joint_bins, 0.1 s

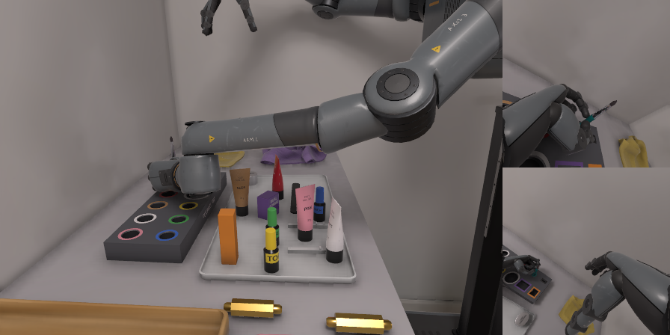R joints 81 53 -48 91 -116 91 -130, 603 -69 1176, 0 0 -100, 100 0 0, 96, tips 17 -13 122, 29 106 123, 6 107 125, -18 107 121. L joints 39 27 -30 54 117 -33 9, 726 81 862, 6 -98 -20, -98 -9 17, 0, tips 18 -37 107, 25 -58 109, 6 -45 67, -13 -41 60. Torso joints 673. Camera 428 842 1108, 14 -94 -31, -99 -13 -4

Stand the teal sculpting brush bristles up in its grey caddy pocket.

128 128 128 128 128 128 128 255 128 128 128 128 128 128 128 128 128 128 128 128 128 127 129 127 128 127 127 0 128 129 128 128 128 128 128 128 128 128 128 128 128
